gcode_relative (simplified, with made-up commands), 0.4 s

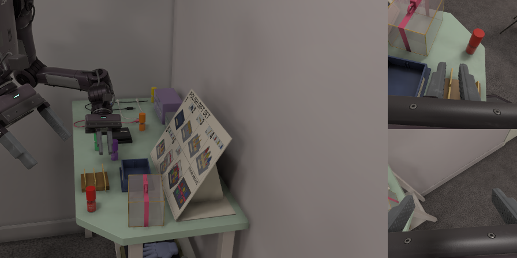R 407 -401 368, 67 -13 -73, -19 -98 0, 110. L 398 46 127, 26 -76 -60, -92 -38 7, 18. Base. Camera 701 -1079 741, -2 91 -42, 100 5 6

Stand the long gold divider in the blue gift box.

T2 G91 G1 X-16.8 Y30.6 Z-49.2 A6.1 B-1.5 C-3.0 S17.7
